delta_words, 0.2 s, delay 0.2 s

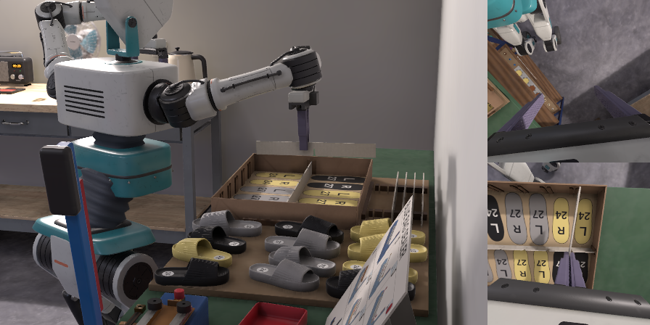R 171 498 2073, 4 100 -1, 35 0 94, 2. L -314 376 2386, 0 100 0, -75 0 66, 128. Base. Camera 626, 0 26 97, 100 1 0

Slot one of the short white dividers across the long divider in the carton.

R left 16 down 12 away 13 ccw 7 close 2 L right 0 B500500500
